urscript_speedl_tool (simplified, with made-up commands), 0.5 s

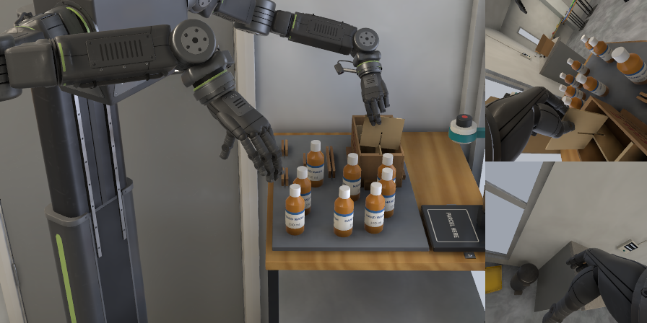R -5 575 1012, 0 100 0, 82 0 -57, 81, tips 13 -10 103, 18 89 104, 3 90 105, -11 90 102, -24 88 86. L 313 868 1726, 25 96 -13, 12 10 99, 0, tips 11 -33 105, 19 -44 105, 4 -44 106, -8 -36 47, -18 -35 43. Base. Camera 1044, -2 49 87, 100 3 0

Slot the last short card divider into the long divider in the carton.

right: speedl(in_tool([-0.001, 0.000, 0.000, 0.00, 0.00, 0.00]), a=5)
right: rq_move(0)
right: set_thumb([0.000, 0.000, 0.000])
right: set_index([0.000, 0.000, 0.000])
right: set_middle([0.000, 0.000, 0.000])
right: set_ring([0.000, 0.000, 0.000])
right: set_little([0.000, 0.000, 0.000])
left: speedl(in_tool([0.006, 0.000, 0.002, 0.00, -0.04, 0.00]), a=5)
left: rq_move(255)
left: set_thumb([0.000, 0.000, 0.000])
left: set_index([0.000, 0.000, 0.000])
left: set_middle([0.000, 0.000, 0.000])
left: set_ring([0.000, 0.000, 0.000])
left: set_little([0.000, 0.000, 0.000])
set_base([0.000, 0.000, 0.000])
